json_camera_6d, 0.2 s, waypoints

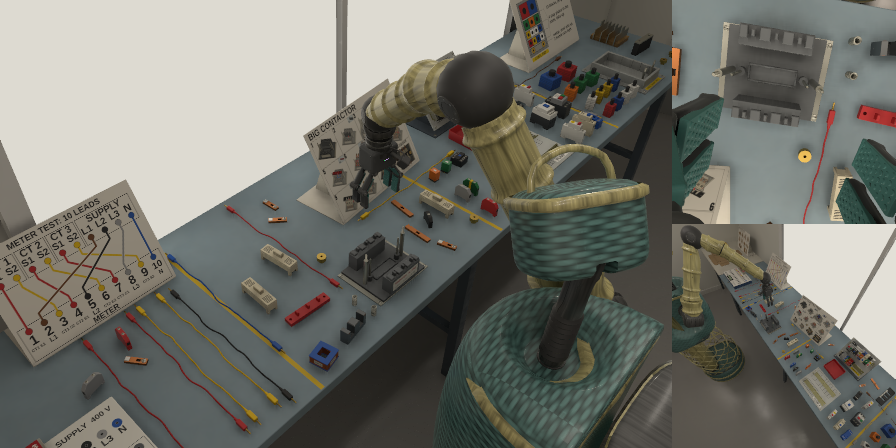R 100 -79 1595, 0 74 67, -78 42 -46, 90. Base. Camera 1298, 0 -74 -67
{"arm": {"position": [0.100, -0.079, 1.595], "rotation": [0.625, 0.523, -0.580, -0.780, 0.418, -0.464], "gripper": 0.090}, "base": [0.000, 0.000, 0.000]}

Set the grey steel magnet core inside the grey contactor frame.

{"arm": {"position": [0.082, -0.038, 1.554], "rotation": [0.457, 0.595, -0.661, -0.889, 0.306, -0.339], "gripper": 0.090}, "base": [0.000, 0.000, 0.000]}
